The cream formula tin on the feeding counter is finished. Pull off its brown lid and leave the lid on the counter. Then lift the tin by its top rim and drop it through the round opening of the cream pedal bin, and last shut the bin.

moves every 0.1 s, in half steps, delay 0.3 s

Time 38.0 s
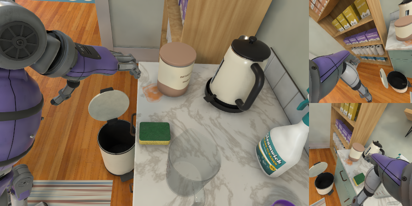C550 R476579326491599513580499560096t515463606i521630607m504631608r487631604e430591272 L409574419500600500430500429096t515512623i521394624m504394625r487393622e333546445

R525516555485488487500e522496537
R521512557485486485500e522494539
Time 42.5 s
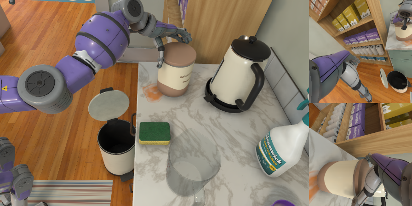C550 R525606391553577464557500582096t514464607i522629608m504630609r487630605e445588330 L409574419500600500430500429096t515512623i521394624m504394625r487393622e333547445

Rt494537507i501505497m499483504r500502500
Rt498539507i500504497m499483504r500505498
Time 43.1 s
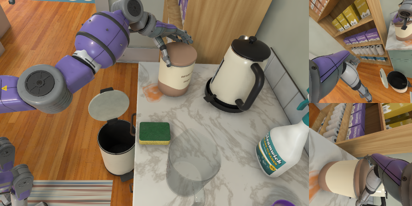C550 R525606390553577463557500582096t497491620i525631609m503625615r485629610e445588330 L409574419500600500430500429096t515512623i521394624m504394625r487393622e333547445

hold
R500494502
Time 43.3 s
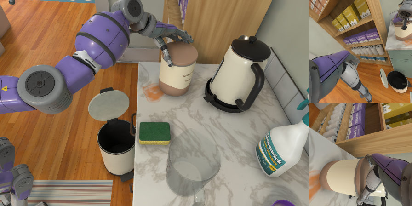C550 R525606390553577463557500582096t497494621i524633608m503627614r485631609e445588330 L409574419500600500430500429096t515512623i521394624m504394625r487393622e333547445

R500472502
R500448502
R498442500
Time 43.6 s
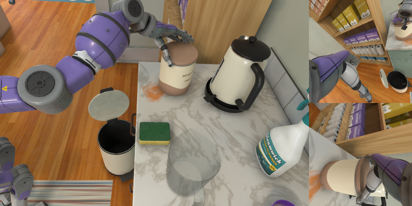C550 R525606390553577464557500582096t499495621i524633608m503628614r484633608e445588330 L409574419500600500430500429096t515512623i521394624m504394625r487393622e333547445

R498464498i501499501
R500484498i501496503
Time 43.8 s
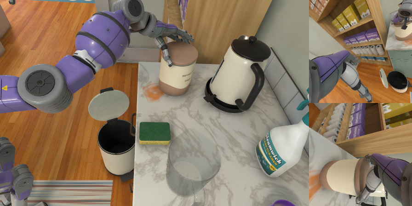C550 R526605390552577463557500582096t500495621i524633608m503628614r484633608e445587331 L410574419500600500430500429096t515512623i521394624m504394625r487393622e333547445

R502496500i501494505
Ri501494505
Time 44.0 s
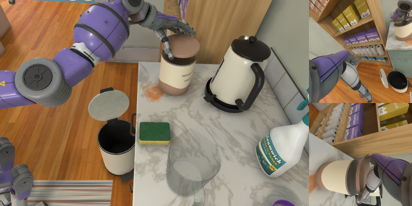C550 R525598391553577464557500582096t500495621i524633608m502628614r484633608e445584332 L409574419500600500430500429096t515512623i521394624m504394625r487393622e333547445

Ri500494505
R500500496
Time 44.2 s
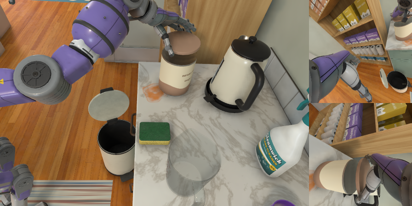C550 R525596390553577464557500582096t500495621i525633608m502628614r484633608e445583333 L409574419500600500430500429096t515512623i521394624m504394625r487393622e333547445

R510502466
R521504433500502500500
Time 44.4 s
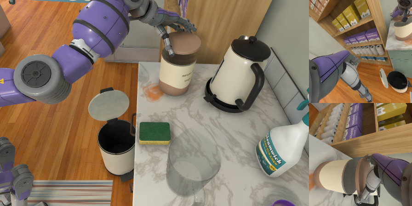C550 R526596390553577464557500582096t499495621i526632609m502628614r484633608e445583333 L409574419500600500430500429096t515512623i521394624m504394625r487393622e333547445

R531504409500506500500e505502434
R531504403
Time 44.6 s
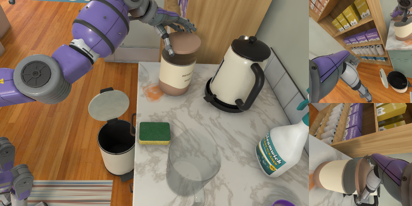C550 R526596390553577464557500582096t499494621i526632609m502627614r484633608e445583333 L409574419500600500430500429096t515512623i521394624m504394625r487393622e333547445

R533504398500504500500
R533506398500504502500
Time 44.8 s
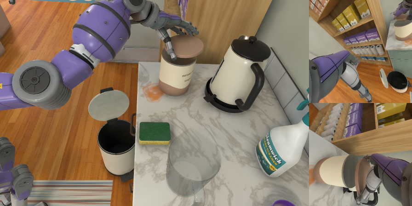C550 R528596384553577463557500582096t499494621i526632609m502627614r484633608e446584327 L409574419500600500430500429096t515512623i521394624m504394625r487393622e333547445

R533504400500506500500
R531506397500506500500
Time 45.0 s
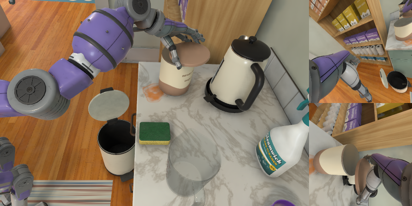C550 R531596374552577462559499581096t499494621i526632609m502627614r484633608e446583320 L409574419500600500430500429096t515512623i521394624m504394625r487393622e333547445

R531510399500506500500
R531520401
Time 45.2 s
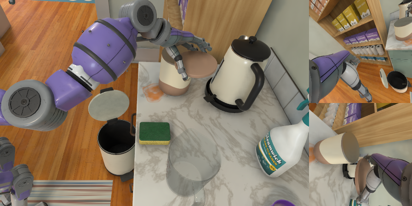C550 R534597363551577462560500580096t499494621i526631609m502627614r484633608e446584314 L409574419500600500430500429096t515512623i521394624m504394625r487393622e333547445

R526546423498504500500
R517576447
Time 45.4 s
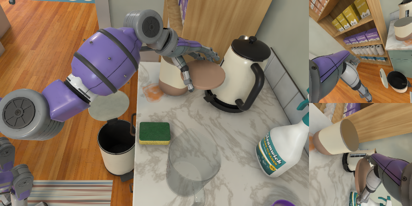C550 R537598352551577461562500579096t499494621i526631609m502627614r484633608e445585309 L409574419500600500430500429096t515512623i521394624m504394625r487393622e333547445

R509596474
R502602492e489532473
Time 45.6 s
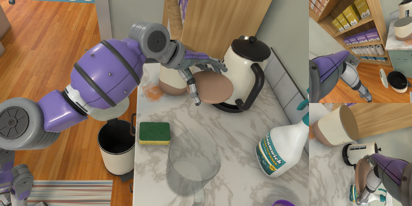C550 R541599342550577460563500578096t499494621i526631609m502627614r484633608e445586304 L409574419500600500430500429096t515512623i521394624m504394625r487393622e333547445

R500602500e493530484
R500592500e493528490
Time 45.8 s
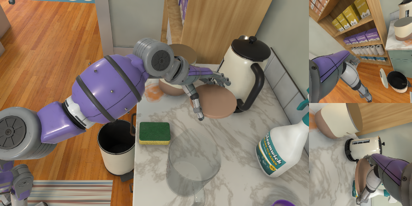C550 R543607336549577459564500577096t499494621i526631609m502627614r484633608e444589300 L409574419500600500430500429096t515512623i521394624m504394625r487393622e333547445

R500574500e496522496
R500558500e496516498
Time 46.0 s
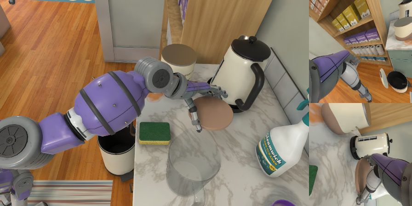C550 R543618335549576459564500577096t499494621i526631609m502627614r484633608e443592298 L409574419500600500430500429096t515512623i521394624m504394625r487393622e333547445

R500544500
R498538500
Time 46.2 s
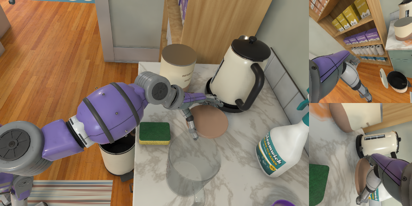C550 R543630335549577459564500577096t499494621i526631609m502627614r484633608e442596296 L409574419500600500430500429096t515512623i521394624m504394625r487393622e333547445

R500524500
R500508500
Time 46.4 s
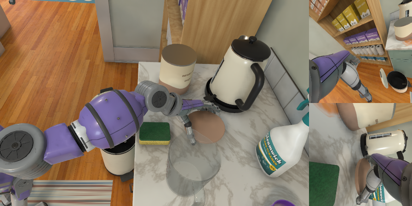C550 R543635335549577459564500577096t499494621i526631609m502627614r484633608e442598297 L409574419500600500430500429096t515512623i521394624m504394625r487393622e333546445

hold
hold
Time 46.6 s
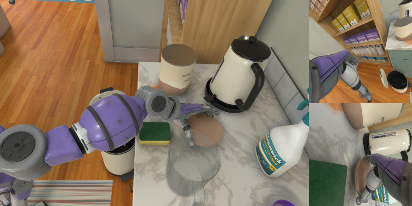C550 R543638335549577459564500577096t499494621i526631609m502627614r484633608e442598297 L409574419500600500430500429096t515512623i521394624m504394625r487393622e333546445

R500500500t501513502i499501499m500488504
R500502500t501500500i500500501m500500501
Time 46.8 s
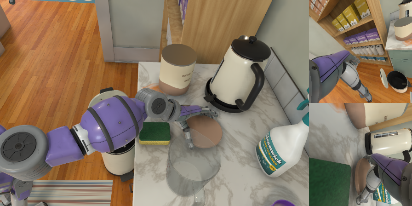C550 R543639335549577459564500577096t499494621i526631609m502627614r484633608e442599297 L409574419500600500430500429096t515512623i521394624m504394625r487393622e333546445

R502500502t500499499i500501499m500501499r500501499
Rt499498499m500501498r500502498
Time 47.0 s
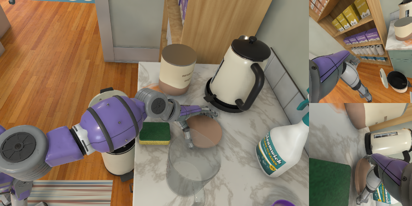C550 R543639335549577459564500577096t499494621i526631609m502627614r484633608e442599297 L409574419500600500430500429096t515512623i521394624m504394625r487393622e333546445

R504496504t499499500i500501499m500502497r500503497
R502490504t501499500i500504496m500503497r500503497
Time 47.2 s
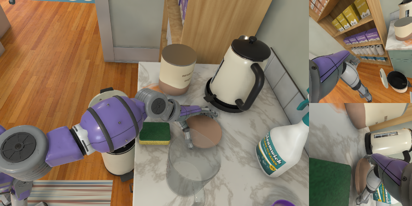C550 R543639335549577459564500577096t499492620i526634608m502628614r484633608e442599297 L409574419500600500430500429096t515512623i521394624m504394625r487393622e333546445

R502460504t508486494i497502495m501505494r502503495
R500428500t513479490i496502494m501502496r503501496
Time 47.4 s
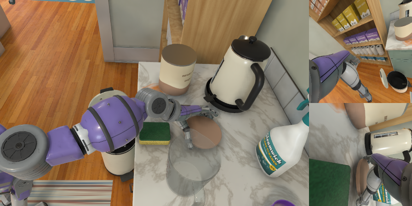C550 R543639335549577459564500577096t498489619i526632609m502629612r484635606e442599297 L409574419500600500430500429096t515512623i521394624m504394625r487393622e333546445

R500404500t512481490i496500497m501500498r503496500
R500392500t511487493i498497501m501497502r502494502
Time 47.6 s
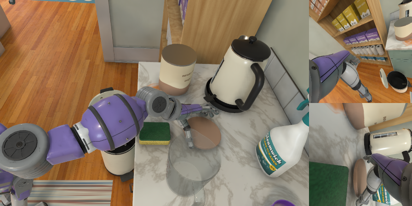C550 R543638335549577459564500577096t499489619i526633608m502630611r484636605e442598298 L409574419500600500430500429096t515512623i521394624m504394625r487393622e333546445

R500390502i499495504r501494503
R500388506t503497498
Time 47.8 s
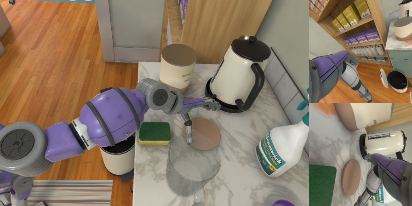C550 R544629335549577459564500577096t505475614i523633605m503632608r486637602e443596298 L409574419500600500430500429096t515512623i521394624m504394625r487393622e333546445

R493402524502498502500r500498501
R484418547504494504500e510458539
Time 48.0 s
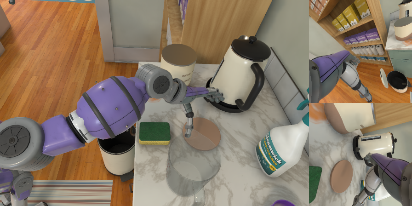C550 R544617335549577459564500577096t513468609i522632606m503630609r487632604e443593298 L409574419500600500430500429096t515512623i521394624m504394625r487393622e333546445

R474450575506490508500t501499500
R469480595505488510500
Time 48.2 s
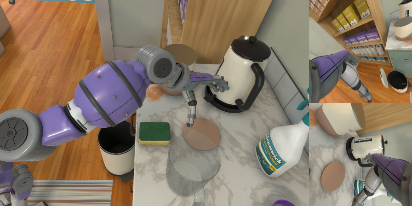C550 R543606336549577459564500577096t514466608i521629608m504629610r487630605e444589301 L409574419500600500430500429096t515512623i521394624m504394625r487393622e333546445

R467500604507488510500
R467506604507488510500
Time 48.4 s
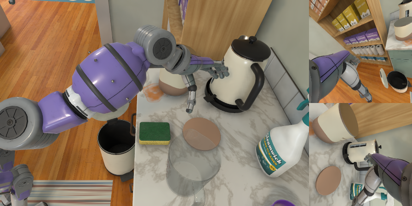C550 R540597345548579463561500580096t514465607i521629608m504629610r487630605e445583307 L409574419500600500430500429096t515512623i521394624m504394625r487393622e333546445

R467506604507486510500
R465504606507486512500
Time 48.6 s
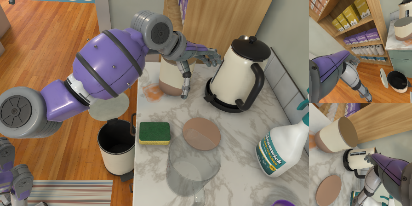C550 R538597353547581466558501582096t515465608i521629608m504629610r487630605e445583310 L409574419500600500430500429096t515512623i521394624m504394625r487393622e333546445

R467504604507488512500
R469504597507488510500
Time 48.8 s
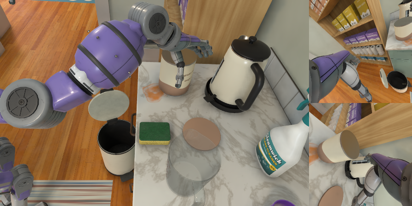C550 R534598364546584470554500584096t515465608i521629608m504629610r487630605e446583315 L409574419500600500430500429096t515512623i521394624m504394625r487393622e333546445

R472504585506488508500
R479502563504492506500
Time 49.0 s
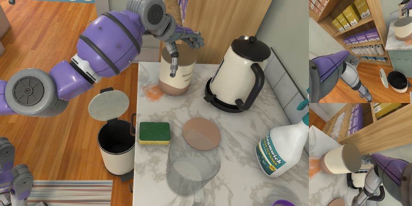C550 R531598375543587475550501587096t515465608i521629608m504629610r487630605e446582322 L409574419500600500430500429096t515512623i521394624m504394625r487393622e333546445

R488502537
hold
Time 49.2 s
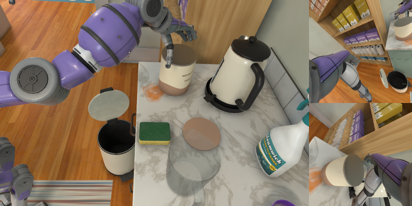C550 R527599387540589479545500589096t515465608i521629608m504629610r487630605e445581332 L409574419500600500430500429096t515512623i521394624m504394625r487393622e333546445

hold
hold
